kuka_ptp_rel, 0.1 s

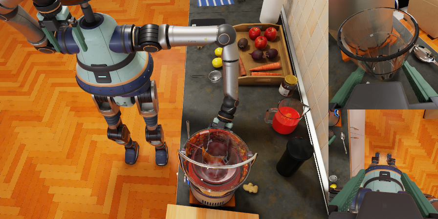R joints 154 -1 -98 57 -29 115 -112, 284 24 566, 0 0 -100, 0 -100 0, 80. L joints 159 80 137 92 53 33 27, 365 499 27, 72 -30 -62, -38 -92 1, 80. Torso joints 448. Camera 888 443 1119, -55 -14 -82, -9 99 -11

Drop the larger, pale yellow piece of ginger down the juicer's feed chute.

L: PTP_REL {A1 0.61, A2 -2.91, A3 -4.25, A4 1.48, A5 3.55, A6 2.93, A7 -2.12}
